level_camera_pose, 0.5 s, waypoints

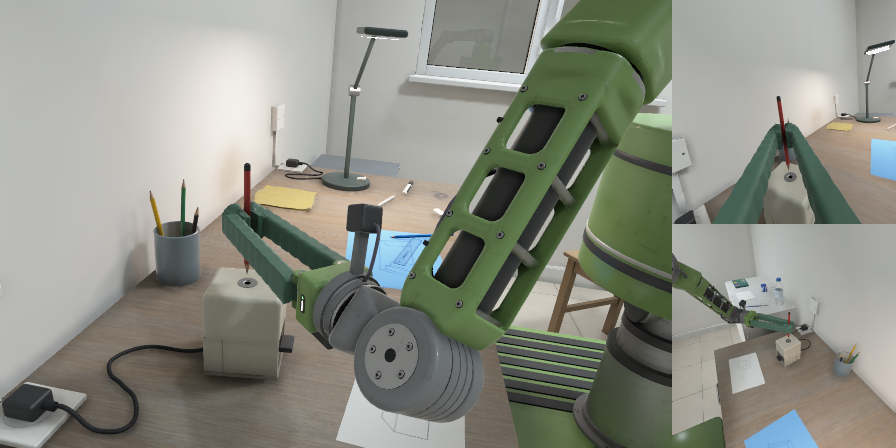R -96 230 561, -56 0 83, 83 0 56, 2. Camera 438, 3 37 93, 100 -8 0
R476557390444500583583500556002

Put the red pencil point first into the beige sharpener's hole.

R476560390444499583583500556000
